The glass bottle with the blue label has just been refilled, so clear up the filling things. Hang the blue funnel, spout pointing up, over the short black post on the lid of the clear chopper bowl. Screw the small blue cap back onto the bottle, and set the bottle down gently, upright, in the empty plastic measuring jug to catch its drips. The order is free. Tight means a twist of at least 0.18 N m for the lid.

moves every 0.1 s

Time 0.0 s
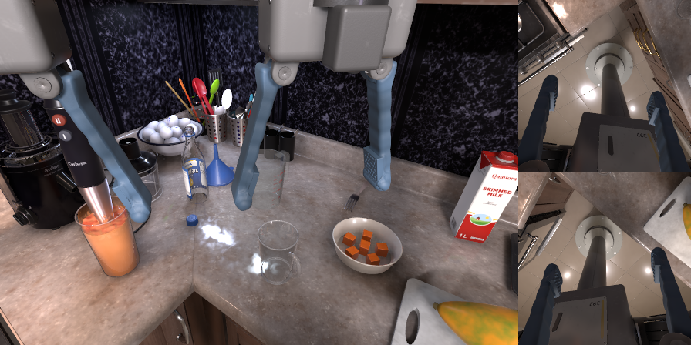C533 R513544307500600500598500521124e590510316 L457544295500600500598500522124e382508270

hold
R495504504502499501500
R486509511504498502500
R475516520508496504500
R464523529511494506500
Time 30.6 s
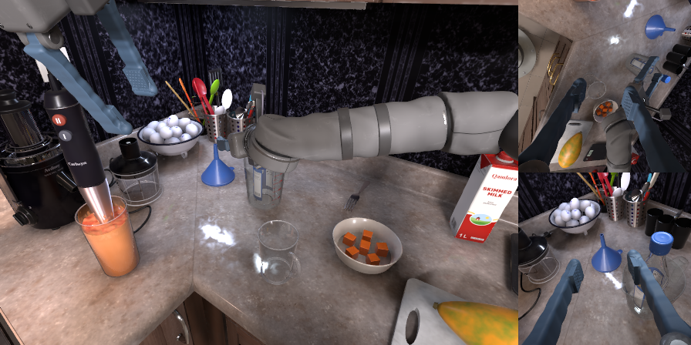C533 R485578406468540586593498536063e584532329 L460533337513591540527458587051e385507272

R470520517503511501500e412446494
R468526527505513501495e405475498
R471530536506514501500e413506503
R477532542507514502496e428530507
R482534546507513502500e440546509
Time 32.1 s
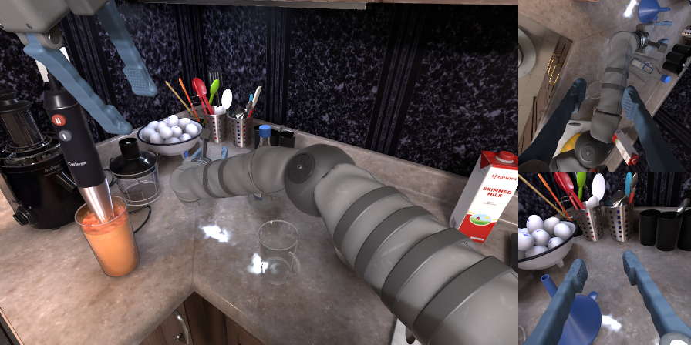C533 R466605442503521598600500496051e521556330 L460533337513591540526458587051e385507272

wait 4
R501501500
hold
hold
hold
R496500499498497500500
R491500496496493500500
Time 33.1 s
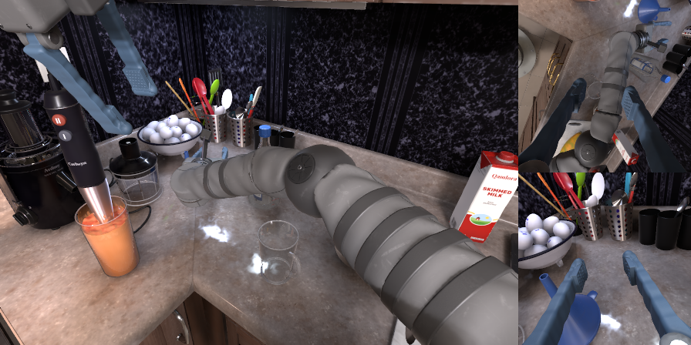C533 R466606442503522597600500497051e521555330 L460533337513591540526458587051e385507272

R482499490493489500500
R473499483493487501500
R462500475497489500500
R455502473503494500490
R459507491508498500500
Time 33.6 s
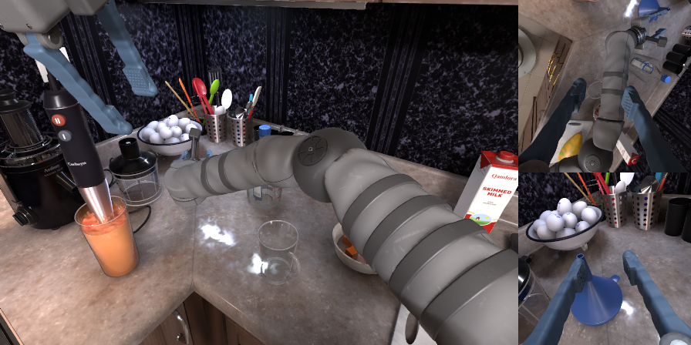C533 R452606434488527595599500513051e522550330 L460533337513591540527458587051e385507272

R471510515510500501489
R485509528509500501500
R493506525506500501500
R498503516
hold
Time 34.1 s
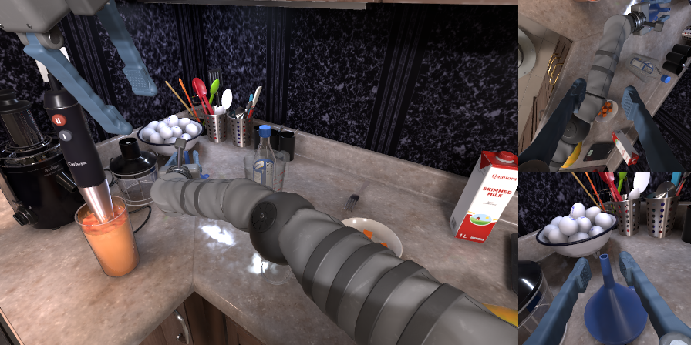C533 R444609442488517598599500512040e508571322 L460533337513591540526458587051e385507272

hold
hold
R500500501
R500500501500500500469
hold
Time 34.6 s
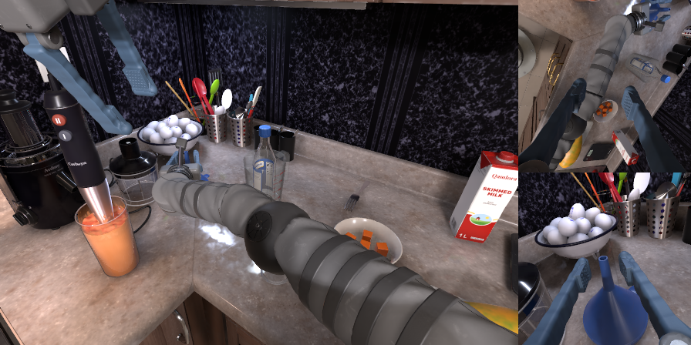C533 R444609443488517598599500512040e507573321 L460533337513591540526458587051e385507272

hold
hold
hold
hold
hold
R500500500500500500494
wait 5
R500499500
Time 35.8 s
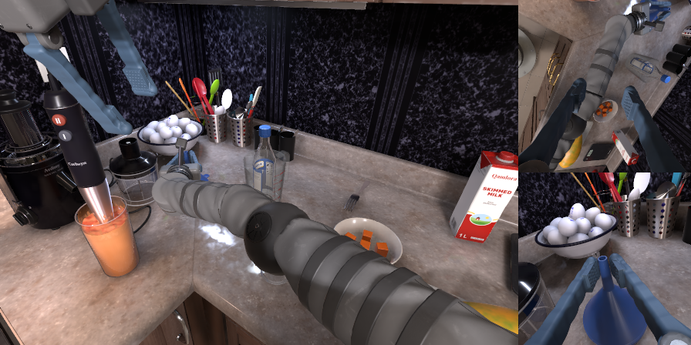C533 R444609443488517598599500512015e507573321 L460533337513591540526458587051e385507272

hold
hold
hold
R500491500
R500479500
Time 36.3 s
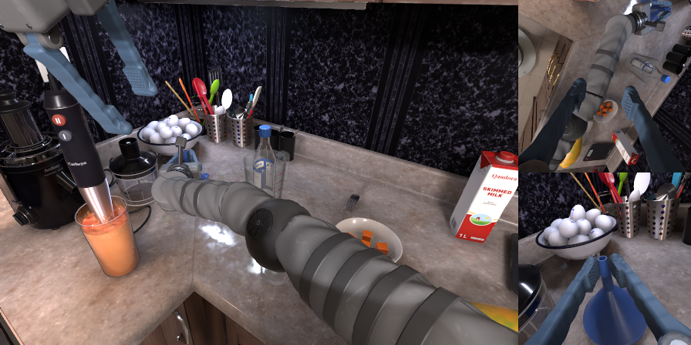C533 R444607443488516598599500512015e507572321 L460533337513591540526458587051e385507272

R500463501
R500450501
R500441500
R500436500
R499434500
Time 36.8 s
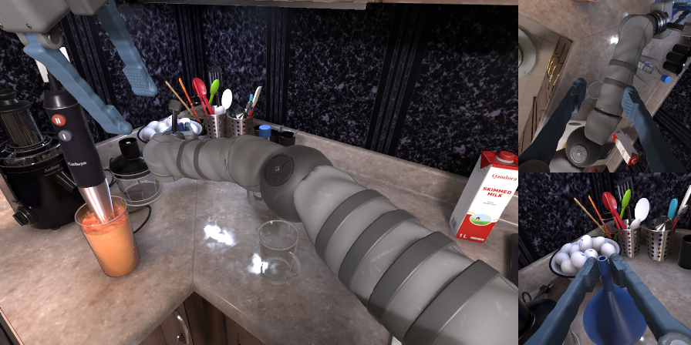C533 R444583443488517598599500512015e512554325 L460533337513591540526458587051e385507272

R498434499500499500500
R490436497500496500500
R479441494500491500500
R465457490500485500500
R455474486501480500500
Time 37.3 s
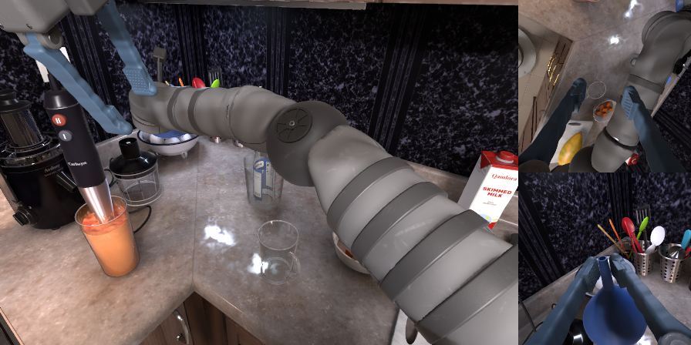C533 R435557440475517595597500525015e514539324 L460533337513591540526458587051e385507272

R449492484501478500500
R447502484500477500500
R449507484500477500500
R453507485500479500500
R463506487500483500500
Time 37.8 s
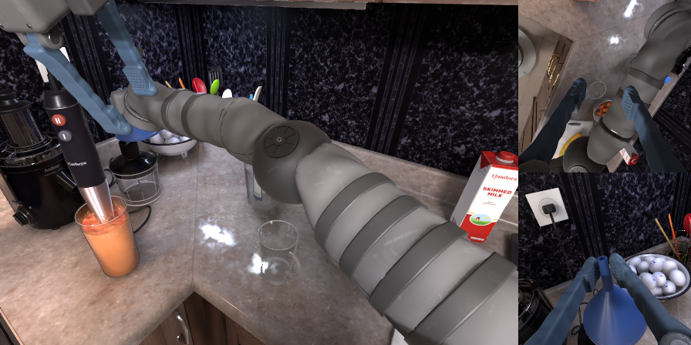C533 R413558433445518582583500556015e510544323 L460533337513591540526458587051e385507272

R472504490501487500500
R484502495
hold
R498501500500499500500
hold
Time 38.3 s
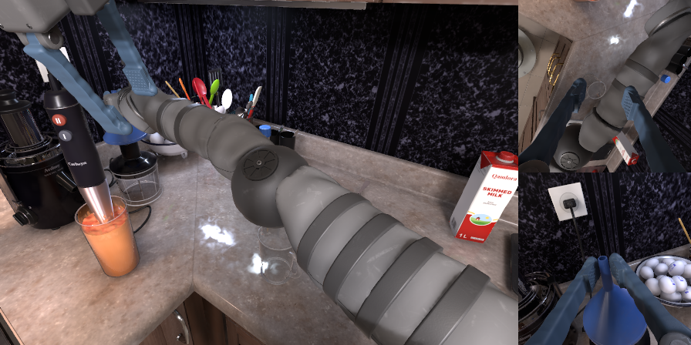C533 R407559431438517577578500563015e504551320 L460533337513591540526458587051e385507272

R500500500
hold
hold
R500510500
R500521501
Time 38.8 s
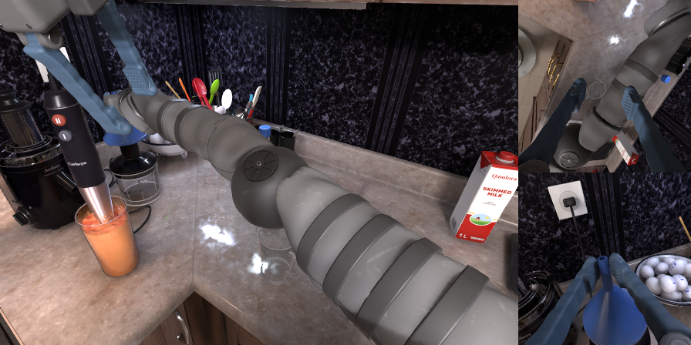C533 R407561431438517577578500563015e504551320 L460533337513591540526458587051e385507272

R500532501e505513504
R500536500e506515505
R501531500e505514504
R500523499
R500512499
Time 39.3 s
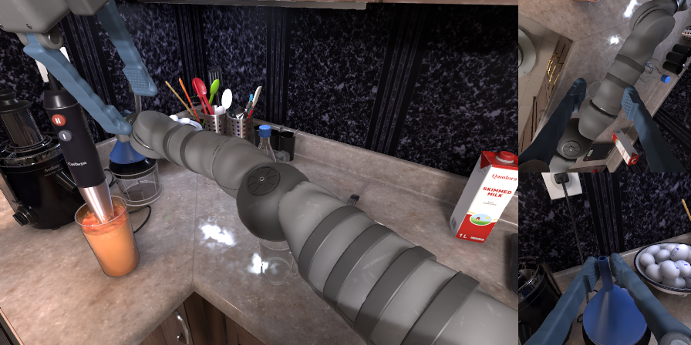C533 R407574431438517577578500563015e505558321 L460533337513591540526458587051e385507272

R500506499
hold
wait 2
R500501500500500500535
hold
hold
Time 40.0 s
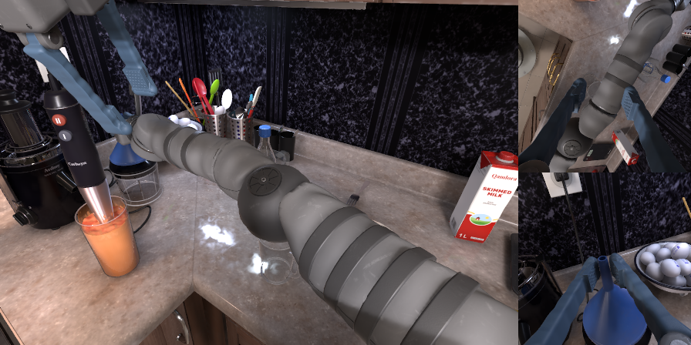C533 R407575431438516577578500563015e505558321 L460533337513591540526458587051e385507272

hold
hold
hold
hold
R500499500
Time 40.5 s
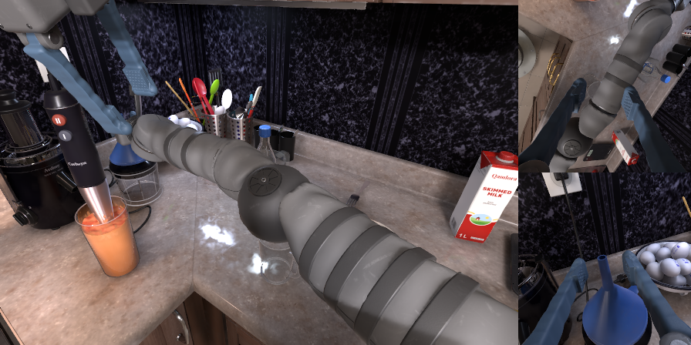C533 R407575431438517577578500563050e505558321 L460533337513591540526458587051e385507272

R503500497499501499500
R509498491497501498500
R516496486496502497500
R528495481494502496500
R539495477491503494500
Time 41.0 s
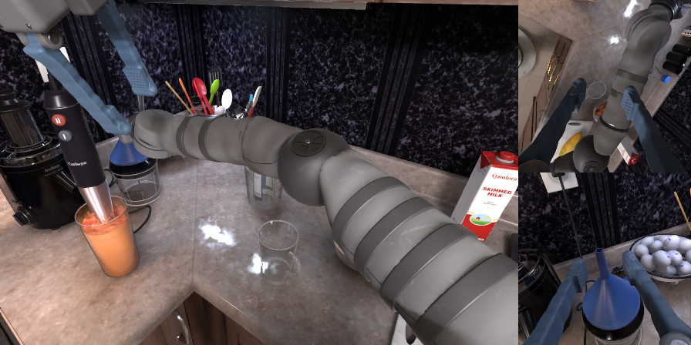C533 R414574426441523577579500561050e518549328 L460533337513591540526458587051e385507272

R544495478491504493500
R539497482492503494500
R525500489494502496500
R513501496
hold
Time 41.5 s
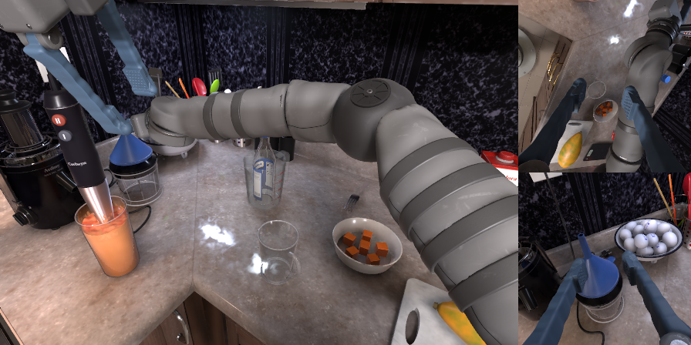C533 R427572420445534577582501558050e534535331 L460533337513591540526458587051e385507272

hold
hold
hold
hold
hold
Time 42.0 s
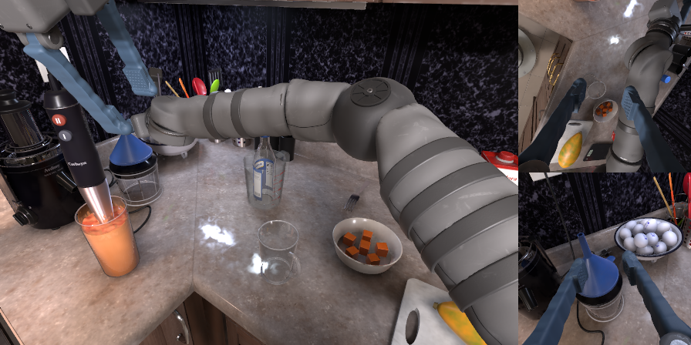C533 R427572420446534577582501558050e534534331 L460533337513591540526458587051e385507272

hold
hold
hold
hold
hold
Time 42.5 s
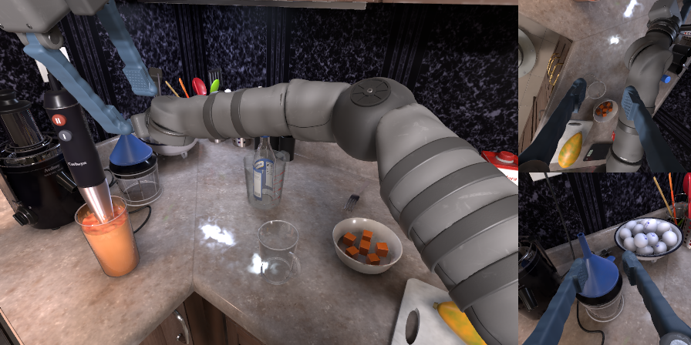C533 R427572420446534577582501558050e534534331 L460533337513591540526458587051e385507272

done
